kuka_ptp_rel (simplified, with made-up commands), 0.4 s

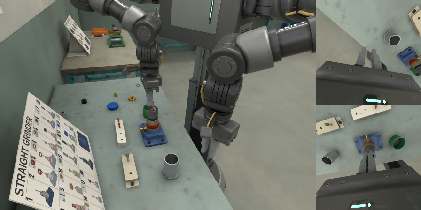R joints 94 -4 -115 117 -66 -8 60, 352 -16 176, 0 0 -100, -53 -85 0, 2. L joints 98 43 -122 122 -64 -9 -15, 422 298 181, 0 0 -100, -1 -100 0, 17. Torso joints 862. Base. Camera 822 460 607, -61 -56 -55, -68 73 2

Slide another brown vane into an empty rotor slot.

R: PTP_REL {A1 -1.12, A2 -0.13, A3 -0.72, A4 -0.84, A5 0.24, A6 -0.94, A7 -0.71}
R: GRIP(0.0)
